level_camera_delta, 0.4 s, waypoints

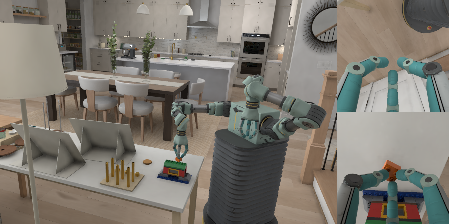R 111 761 1518, 0 100 0, 72 1 -69, 14, tips 0 -16 145, 13 7 145, -13 7 145. L 432 488 1245, 0 100 0, 30 0 95, 18, tips 0 17 146, 15 -9 146, -14 -8 146. Base. Camera 833, 1 29 96, 100 -5 0

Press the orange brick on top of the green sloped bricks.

R481416405500458500486t500508496i490494494m511494494 L500500499500498500501t500500500i500500500m500500500 B500500500
